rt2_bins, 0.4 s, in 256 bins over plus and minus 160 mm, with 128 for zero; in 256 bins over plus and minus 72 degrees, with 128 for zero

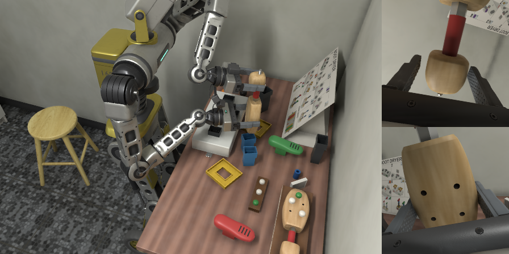R 447 19 205, 94 34 0, 34 -94 1, 83. L 441 17 366, 92 34 -17, -34 94 2, 75. Base. Camera 479 -916 1037, -20 68 -70, 96 28 -1

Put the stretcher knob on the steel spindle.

0 128 128 128 128 128 128 86 84 120 139 126 136 128 137 128 128 128
